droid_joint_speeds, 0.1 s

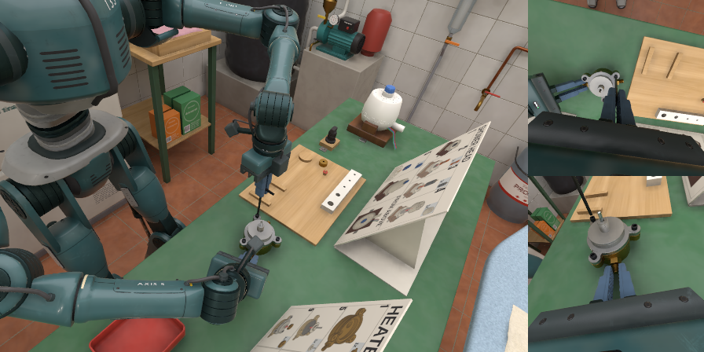R joints 49 23 -67 64 -71 59 -83, 495 -10 18, -11 79 -60, 99 13 0, 11. L joints 87 29 -97 97 -94 81 -123, 459 91 138, 1 0 -100, 21 98 0, 4. Torso joints 452. Base. Camera 640 -383 652, -26 68 -68, 88 46 12

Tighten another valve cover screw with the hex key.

[-0.02, -0.02, 0.00, -0.05, 0.01, 0.00, -0.05, 1.00, -0.03, -0.03, -0.01, -0.03, -0.03, 0.01, 2.23, 1.00, 0.015, 0.000, 0.000, 0.00]
